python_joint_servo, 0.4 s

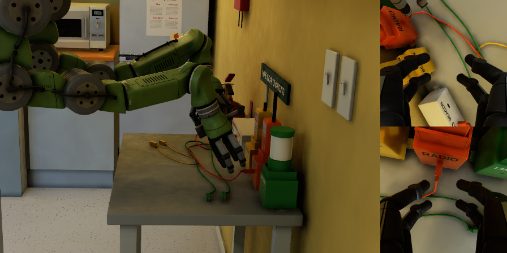R joints -26 -13 82 30 15 -89 131, 589 -4 70, 44 1 -90, 18 -98 7, 39, tips 19 -28 147, 18 28 147, -18 28 147, -18 -28 147. L joints 9 -10 69 57 70 -130 12, 560 175 126, 24 -35 -91, -77 50 -39, 53, tips 18 40 147, 18 -29 147, -18 -29 147, -18 31 147. Torso joints 740. Base. Camera 353 -1448 552, 8 96 -26, 100 -7 3
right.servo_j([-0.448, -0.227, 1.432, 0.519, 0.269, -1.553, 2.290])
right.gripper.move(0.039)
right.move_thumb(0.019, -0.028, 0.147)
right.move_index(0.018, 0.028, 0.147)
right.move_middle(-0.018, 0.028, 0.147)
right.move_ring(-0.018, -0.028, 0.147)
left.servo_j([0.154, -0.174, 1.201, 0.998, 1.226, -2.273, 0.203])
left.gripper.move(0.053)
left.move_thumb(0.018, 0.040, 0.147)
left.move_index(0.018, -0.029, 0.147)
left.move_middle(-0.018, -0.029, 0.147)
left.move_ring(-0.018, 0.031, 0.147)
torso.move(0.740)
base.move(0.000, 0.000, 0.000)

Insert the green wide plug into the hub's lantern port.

right.servo_j([-0.393, -0.211, 1.461, 0.495, 0.370, -1.663, 2.042])
left.servo_j([0.243, -0.324, 1.259, 1.029, 1.297, -2.101, 0.470])
left.gripper.move(0.034)
left.move_thumb(0.018, 0.031, 0.146)
left.move_index(0.018, -0.022, 0.147)
left.move_middle(-0.018, -0.022, 0.146)
left.move_ring(-0.018, 0.022, 0.146)
